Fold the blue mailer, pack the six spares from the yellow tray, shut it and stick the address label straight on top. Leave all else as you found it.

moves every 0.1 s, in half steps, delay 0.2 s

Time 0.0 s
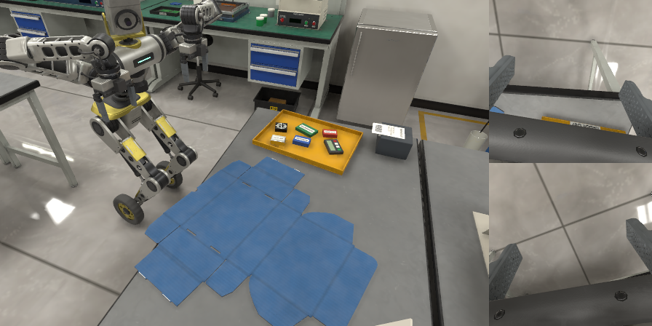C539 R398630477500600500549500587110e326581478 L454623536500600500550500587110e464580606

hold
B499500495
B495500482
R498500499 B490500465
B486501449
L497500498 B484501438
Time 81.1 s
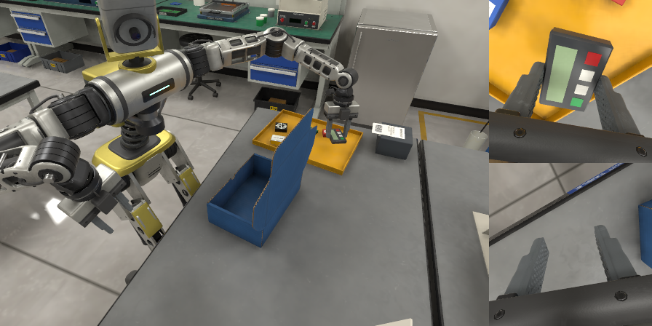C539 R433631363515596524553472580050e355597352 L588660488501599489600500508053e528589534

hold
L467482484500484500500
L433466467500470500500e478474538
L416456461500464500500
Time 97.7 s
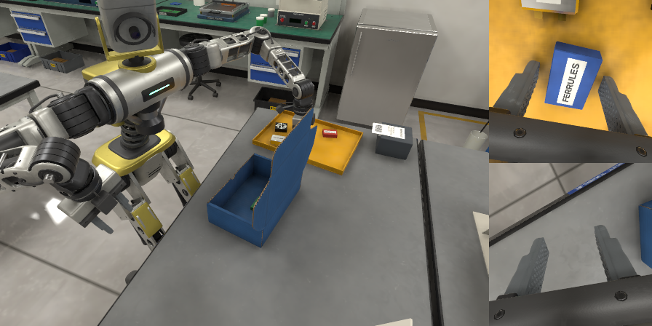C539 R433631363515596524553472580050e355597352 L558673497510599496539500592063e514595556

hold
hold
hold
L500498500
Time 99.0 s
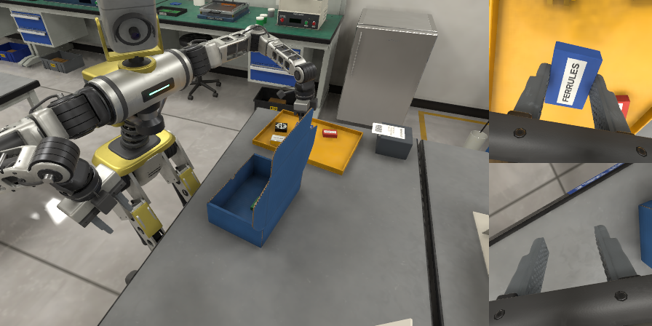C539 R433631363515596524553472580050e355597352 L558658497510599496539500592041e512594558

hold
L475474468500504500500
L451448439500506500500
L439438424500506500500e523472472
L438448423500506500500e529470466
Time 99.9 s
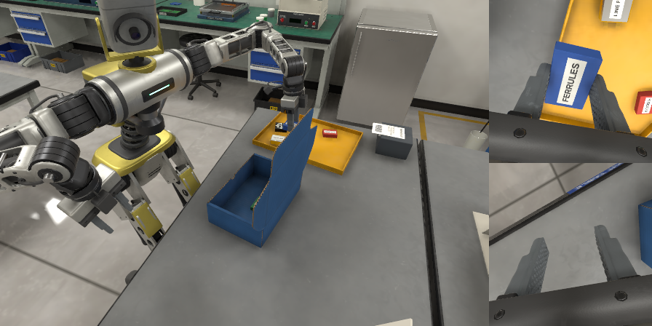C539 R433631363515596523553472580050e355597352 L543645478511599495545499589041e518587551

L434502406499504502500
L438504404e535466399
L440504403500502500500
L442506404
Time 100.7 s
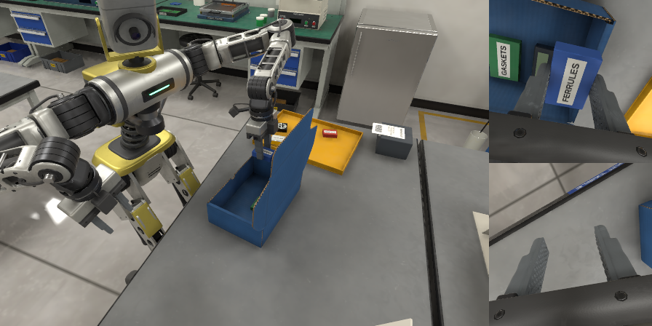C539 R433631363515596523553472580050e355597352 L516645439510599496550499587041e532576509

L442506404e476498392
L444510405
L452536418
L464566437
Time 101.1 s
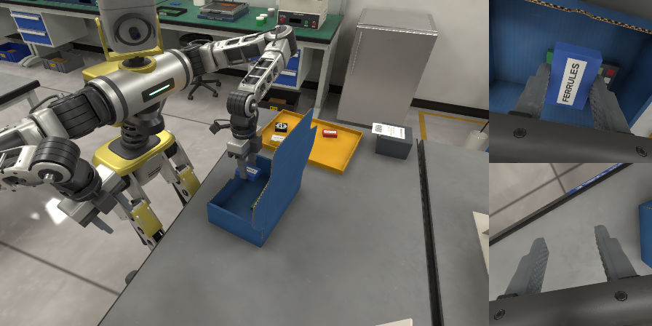C539 R433631363515596523553472580050e355597352 L505646421509599495550499587041e528575484

L479592463
L492602483e489550465
L500586496e494540480
L502558501e500534493
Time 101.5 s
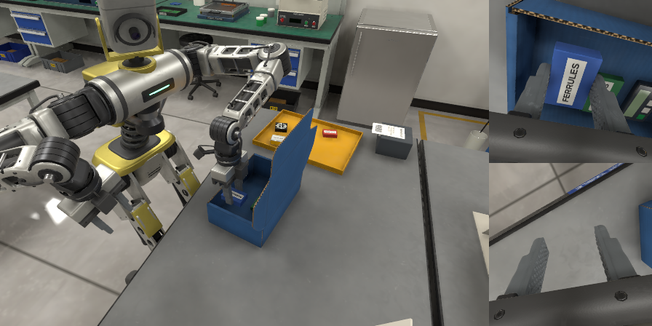C539 R433631363515596523553472580050e355597352 L495659404509599495550500587041e523583468

L502532501e501520498
L502518501500500500512
hold
hold
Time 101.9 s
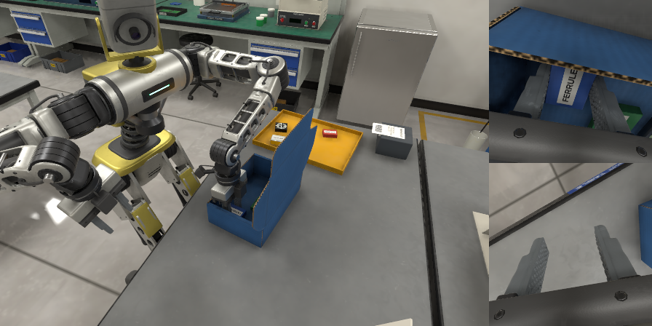C539 R433631363515596523553472580050e355597352 L494673404509599494550500586041e522590465

hold
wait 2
L500454500
L502408501
L504386505
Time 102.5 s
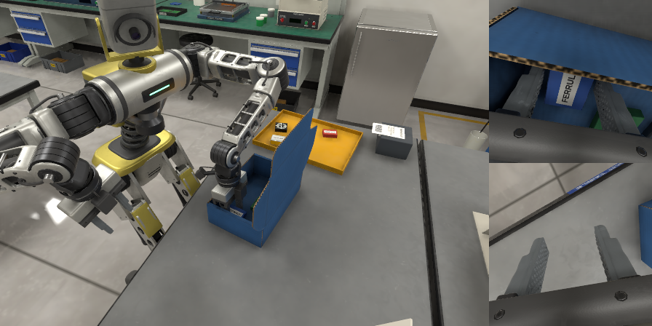C539 R433631363515596524553472580050e355597352 L494673404509599495550500586053e522591465

L508396517e504438531
L526424545
L544456573500498500500
L554480591
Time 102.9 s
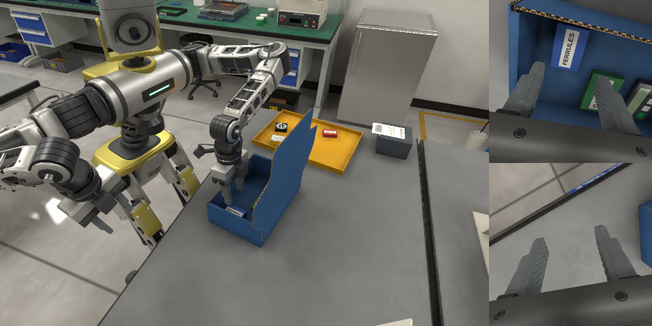C539 R433631363515596524553472580050e355597352 L495652405509599494550500586053e523579470

L556492595500498500500
L558498596503496499500e522500608
L558498596e512500609
L557498597e504504614
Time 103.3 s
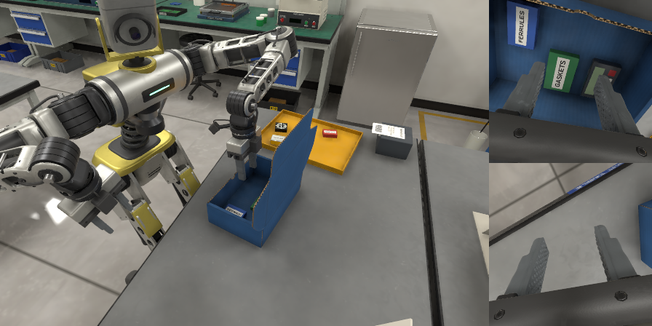C539 R433631363515596524553472580050e355597352 L504646420509599494550501587053e530576490

L557498597500496500532e495508617
L558498596
L559498594502496501500
L563498592503496499500
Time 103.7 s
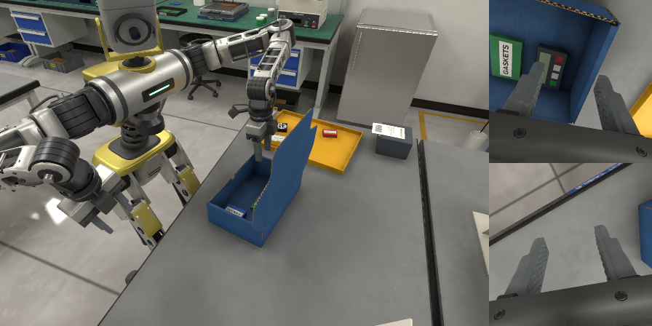C539 R433631363516596524553472580050e355597352 L518646443510599494547500588053e531577515

L567498589501494498500
L572500585501490498500
L575500583502484501500
L580502579502482501500e469516554
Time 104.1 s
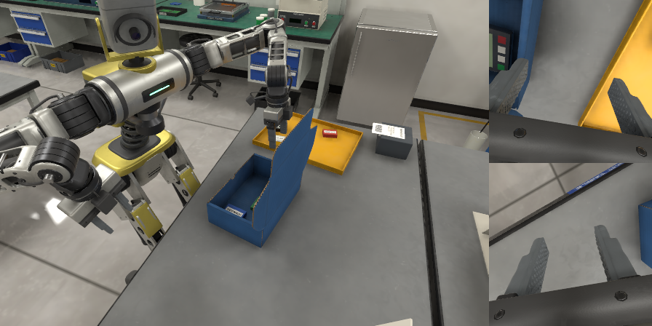C539 R433631363516596524553472580050e355597352 L532645463510599495544500590085e526582537

L582504576501482498500
L583508574501484498500
L583512574501484498500
L583516574500484500500
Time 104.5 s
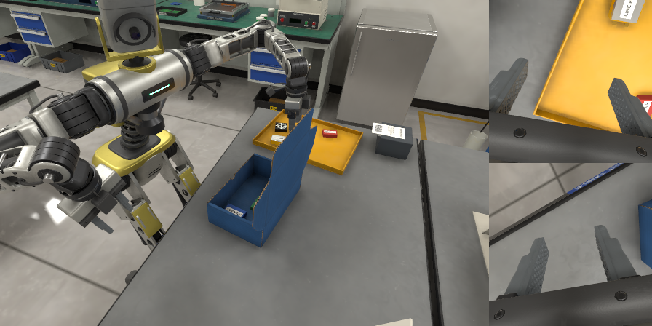C539 R433631363516596524553472580050e355597352 L549645480510599496533500594085e519587550

L582520573500486500500
L580526572501486498500
L580528572501486498500
L581530570501486498500e511498486
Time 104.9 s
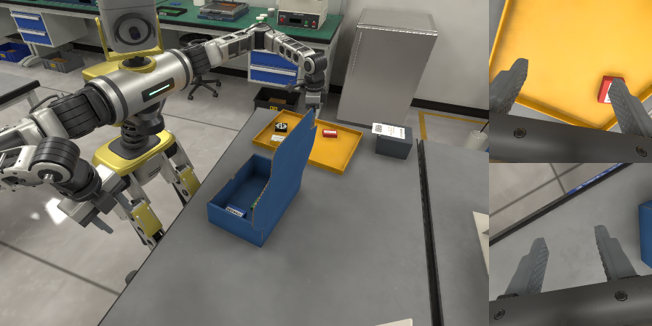C539 R433631363515596524553472580050e355597352 L566649496510599497523500597085e516590554

L574528566501488498500e513494482
L548516540
L518506513
hold
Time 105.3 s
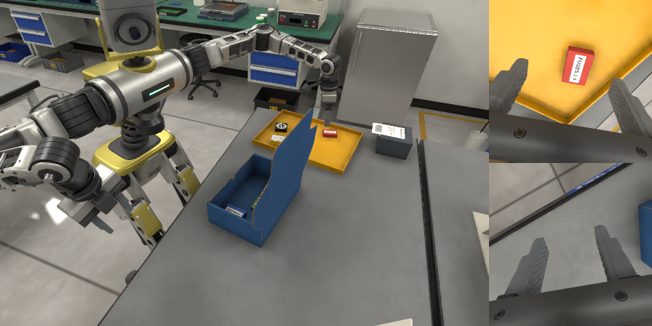C539 R433631363515596523553472580050e355597352 L583655511510599499513500599085e518590551

hold
hold
hold
L499500497
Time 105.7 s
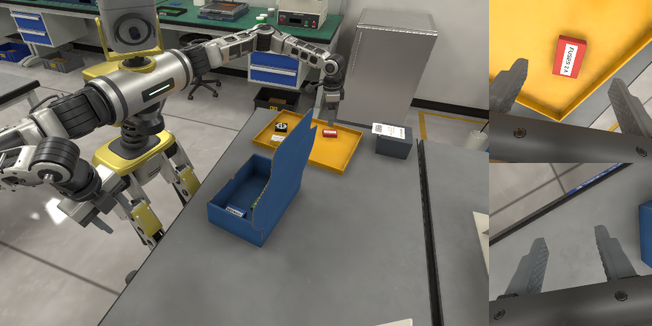C539 R433631363515596523553472580050e355597352 L585656512511599499512500599085e519590551

hold
hold
hold
L511532497500498500473
L519562496
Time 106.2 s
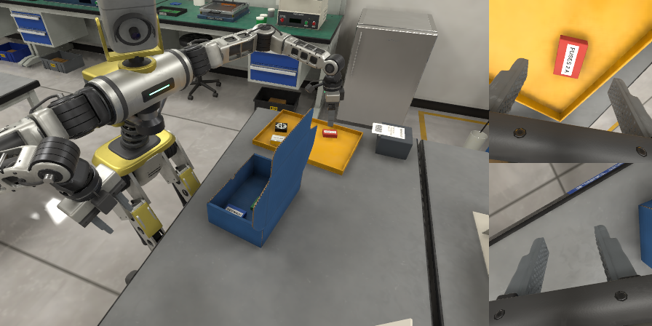C539 R433631363515596523553472580050e355597352 L585656512511599499512500599085e519590550

L517574496500498500500
L510562499
L504544500
L501528498
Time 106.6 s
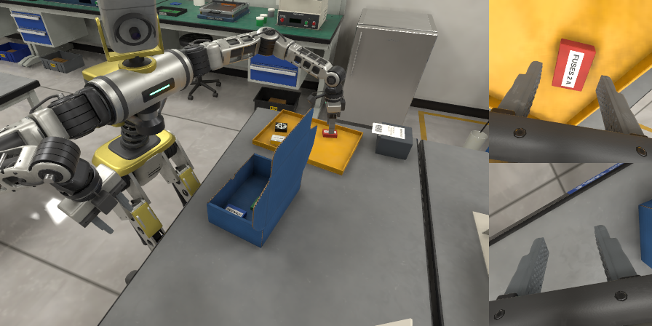C539 R433631363515596523553472580050e355597352 L588666511511599499511500599058e522592547

hold
L500504500
hold
L500500500500500500468
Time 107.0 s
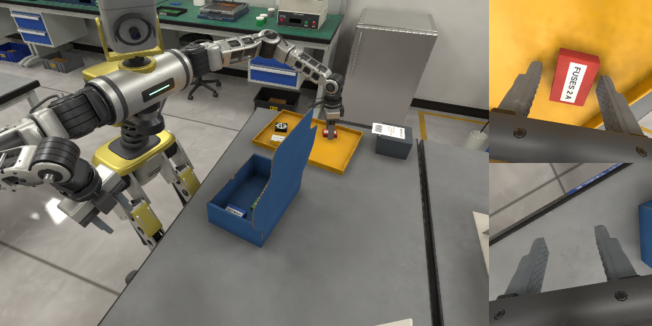C539 R433631363515596523553472580050e355597352 L589673511511599499511500599058e523594545

hold
hold
hold
L500492500
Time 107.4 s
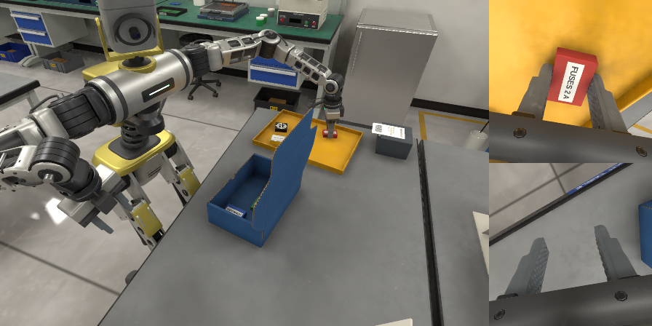C539 R433631363515596524553472580050e355597352 L589673511511599499511500599037e523594545

L500476500
L500450500
L500422500
L500426500
L500460500
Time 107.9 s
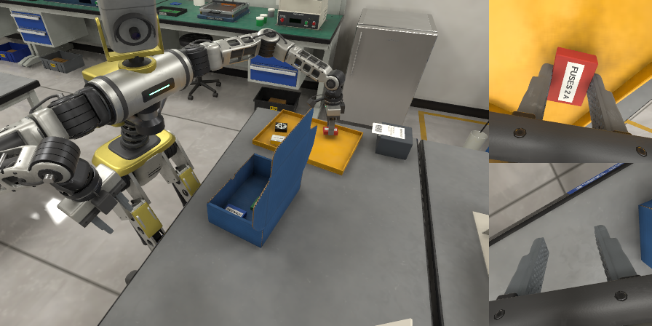C539 R433631363515596524553472580050e355597352 L589670511511599499511500599037e522593546

L500492500
hold
hold
L468484473500506500500e491488511
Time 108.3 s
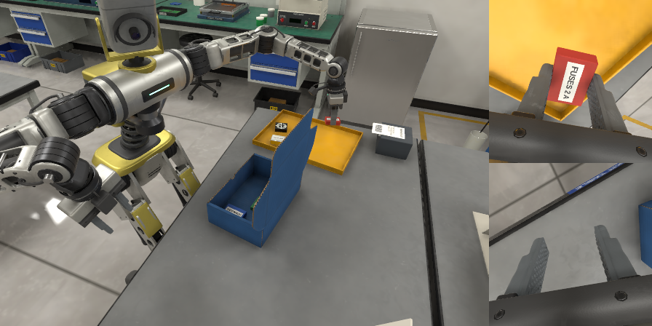C539 R433631363515596524553472580050e355597352 L589658511511599499511500599037e521591548

L437468446500512500500
L421460434500514500500
L422464437499514502500
L422466437499516502500
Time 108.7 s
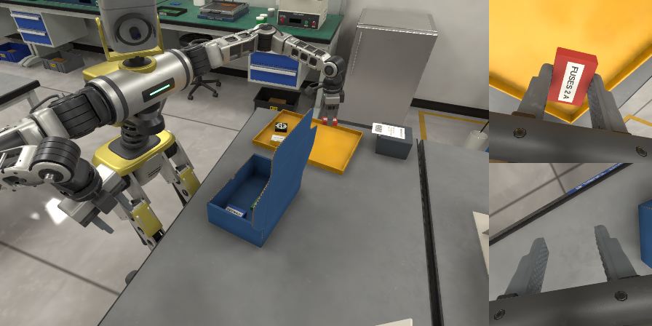C539 R433631363515596524553472580050e355597352 L582655506512599499515500599037e519590550

L421468434499516502500
L418474432501514503500
L418480432501514503500e510482485
L419486430500516500500
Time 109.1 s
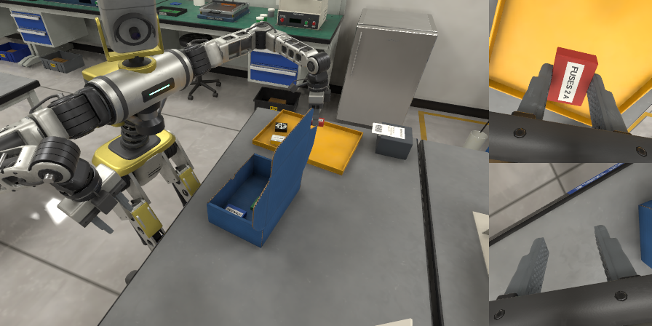C539 R433631363515596524553472580050e355597352 L565647492511599497526500597037e517589552

L419490430500516500500
L417496429499516502500
L419500430499516502500
L421504427499514502500e528476444
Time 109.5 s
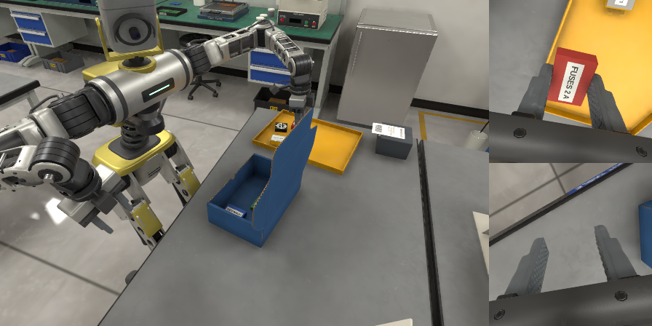C539 R433631363515596523553472580050e355597352 L548644477511599497536499593037e520586548

L426504423499512502500e531472432
L431506419500510500500e533476414
L435508416500508500500e531478406
L437512413e526484396
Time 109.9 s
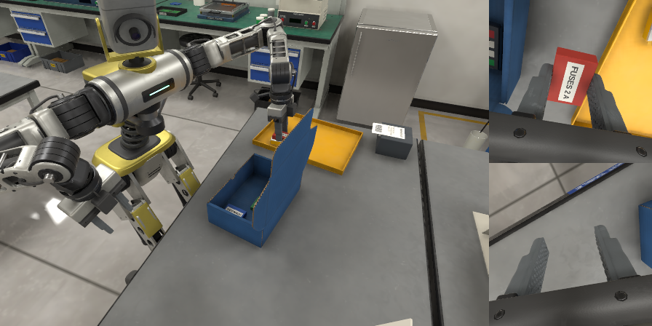C539 R433631363515596523553472580050e355597352 L531644462510599495546500589037e526581536

L440518415499504502500e518488396
L453544428e514506407
L468570446e512528425
L481592469e509540444
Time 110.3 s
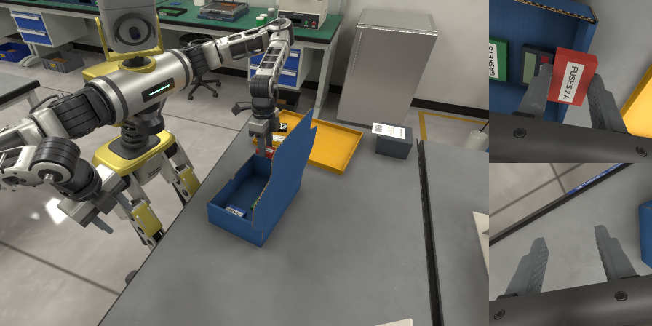C539 R433631363515596523553472580050e355597352 L517647444510599495550499587037e531577514

L492600486498502499500
L499582497
L500558500
L502532501
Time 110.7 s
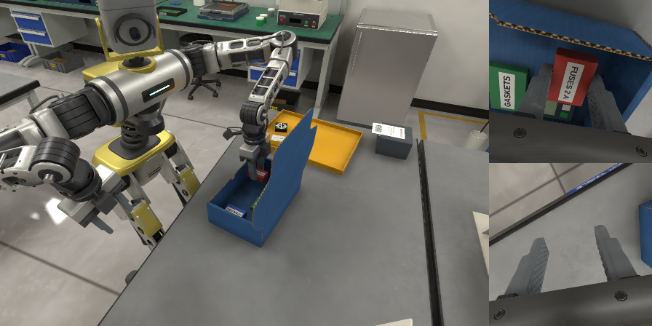C539 R433631363515596523553472580050e355597352 L512665436509599495550499586037e533584501

L502516501500500500512
hold
L500502500
hold
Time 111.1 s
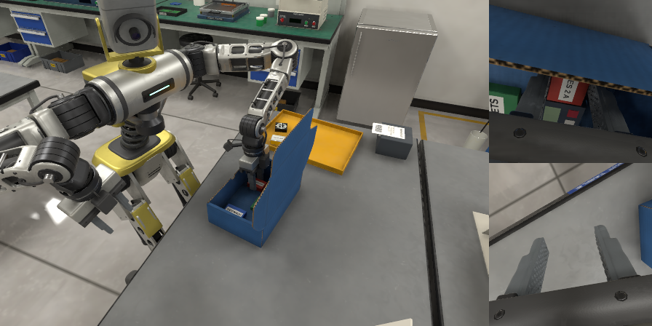C539 R433631363515596523553472580050e355597352 L512673436510599495551500586049e534589499

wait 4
L499500502
hold
hold
hold
L500454500
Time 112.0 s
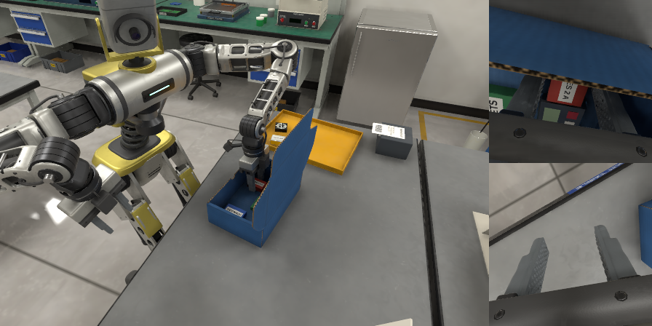C539 R433631363515596524553472580050e355597352 L512673436510599495551500586049e534590499

L502408501
L504386505e491436530
L509396515
L528422541500498500500
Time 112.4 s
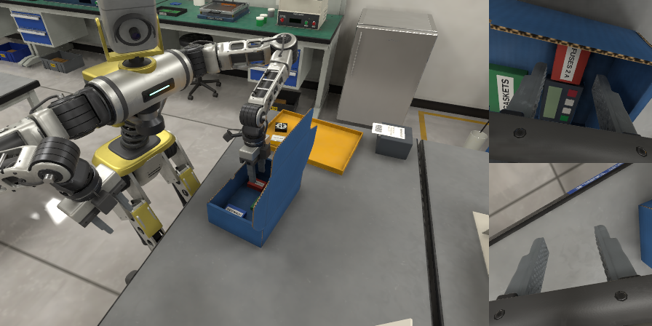C539 R433631363515596524553472580050e355597352 L512661436510599494551500586049e534585502

L545452571500496500500
L556476587500496500500
L557490590502496501535
L555496593502494501500e468518603
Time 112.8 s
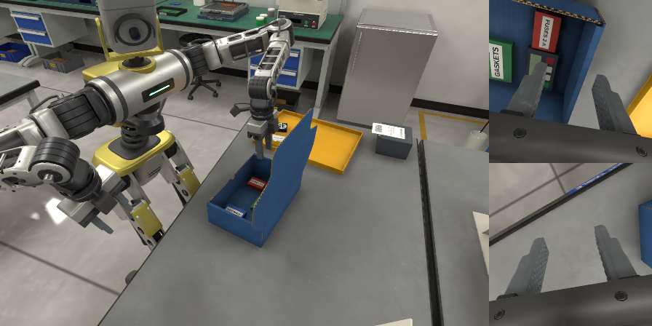C539 R433631363515596524553472580050e355597352 L519646447510599494549500587049e531577516

L546498600500490500500
L529500604501484498500
L513508607503480499500
L505520605503480499500
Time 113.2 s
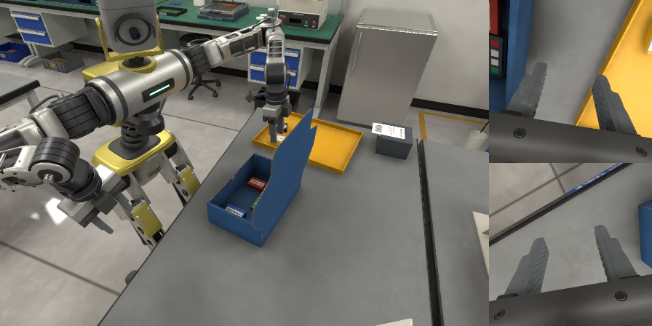C539 R433631363516596524553472580050e355597352 L530645467510599494544501590049e525582539

L502534603500480500500
L501546600500482500500
L502548591502484501500
L500532557
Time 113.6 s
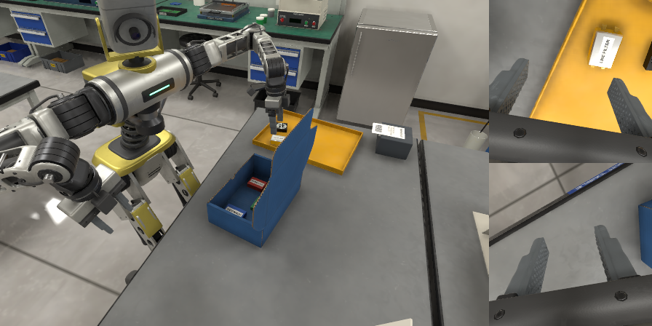C539 R433631363515596524553472580050e355597352 L531650489510599496531501595084e511593560

hold
L500502500501500498500
hold
hold
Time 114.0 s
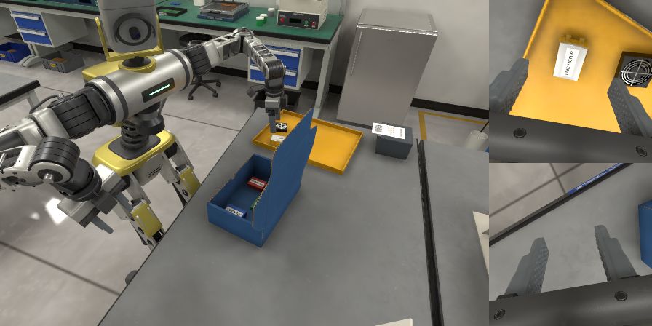C539 R433631363516596524553472580050e355597352 L531656499510599497526500597084e499599568

L514530497500502500474
L525562494
L522572495500502500500
L511562497500502500500
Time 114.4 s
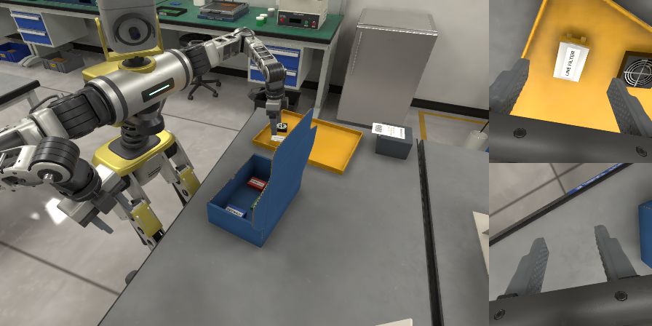C539 R433631363516596523553472580050e355597352 L533660499511599497526500596067e500599568

L503544499
L501528498
L500512500
hold
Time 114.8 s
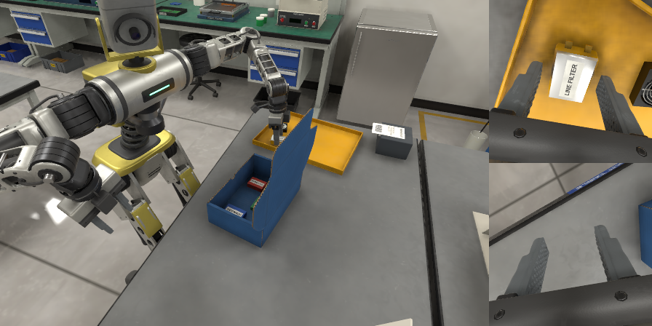C539 R433631363515596523553472580050e355597352 L535672498510599497527500596058e505598565

hold
L501500498500500500468
hold
L500500500
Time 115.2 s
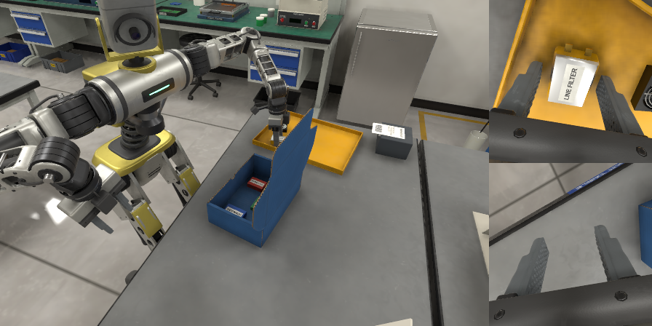C539 R433631363515596523553472580050e355597352 L535673498511599497527500596057e505598565

hold
L500498500
L500484500
L500464500
L500436500
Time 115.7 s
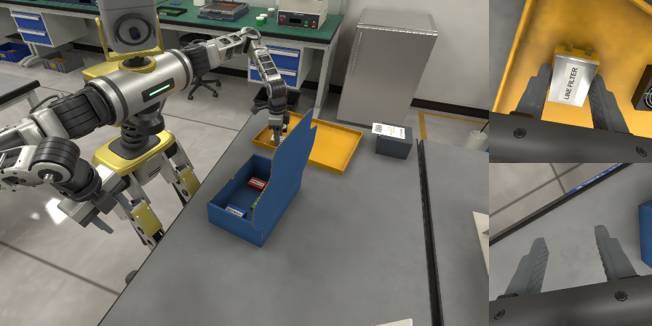C539 R433631363515596524553472580050e355597352 L535673498510599497527500596039e505598564

L500418500
L500440500
hold
L500498500
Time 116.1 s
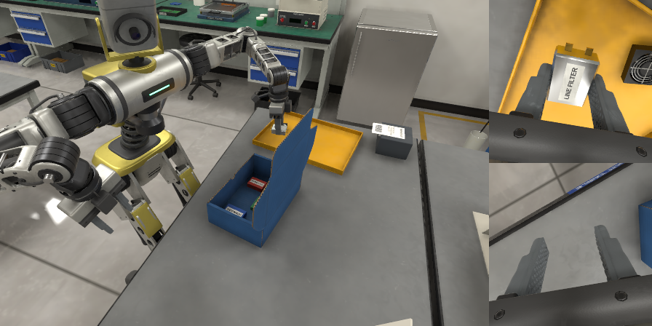C539 R433631363515596524553472580050e355597352 L535659498511599497527500596039e502598566

hold
L499494494
L496472465500506500500
L493446432500514500500
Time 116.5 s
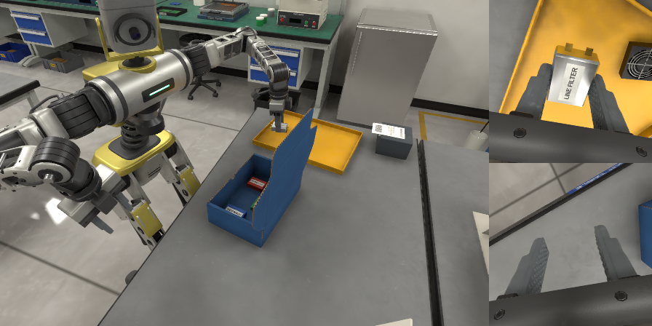C539 R433631363515596524553472580050e355597352 L535658498510599497527500596039e502598566

L490438411500516500500
L489446405500516500500e569454428
L486464402500518500500e566448418
L483482395500520500500e562454409
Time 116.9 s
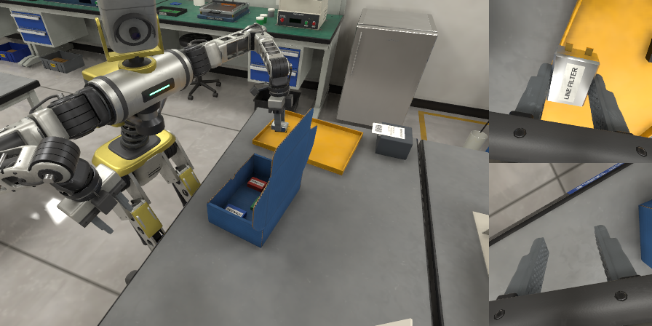C539 R433631363515596523553472580050e355597352 L534647484510599496536500593039e512593558

L476494392499516502500e556462400
L469502395497510501500e546470394
L461504397498506499500e537472396
L454506400
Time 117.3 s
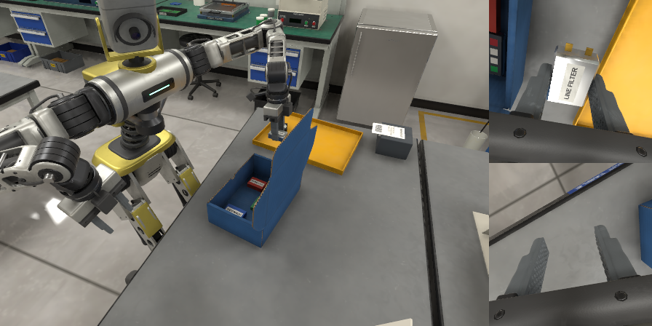C539 R433631363515596523553472580050e355597352 L529644462509599496547499588039e525583539

L454504400
L454504400497502501500
L453506402
L451506401e494492390
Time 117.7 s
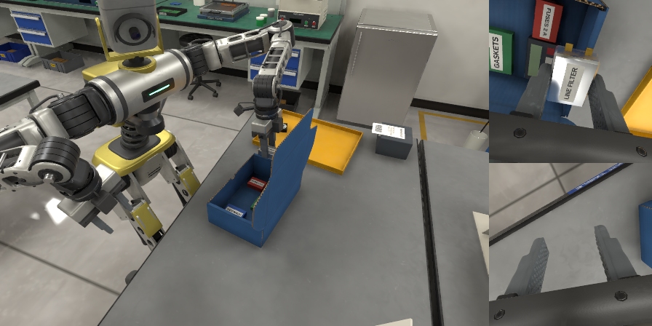C539 R433631363515596523553472580050e355597352 L520645440510599495549499587039e532578515

L451504401500502500500e485492389
L454504400e477498393
L460512402
L472522402
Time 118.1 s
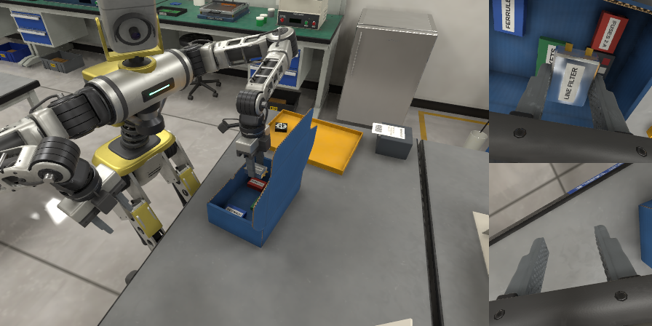C539 R433631363515596523553472580050e355597352 L509646419510599495550499587039e531577490

L503540412
L529562428
L534584453
L526594474e492554476
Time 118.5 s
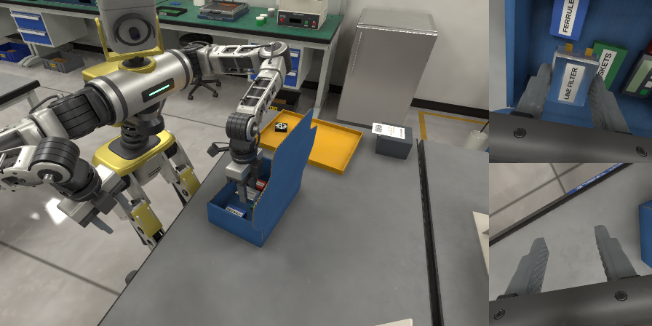C539 R433631363515596523553472580050e355597352 L506653399509599495550499587039e524582470

L515580491e496540491
L507558500e497526493
L503534502e500516500
L502516501500500500512
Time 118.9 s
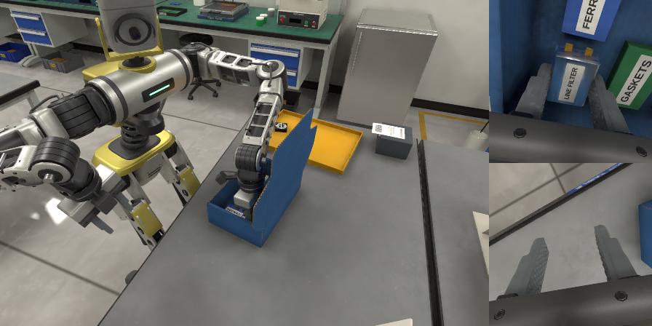C539 R433631363515596523553472580050e355597352 L510670394509599495550500587039e522592464

L502506501
hold
hold
hold
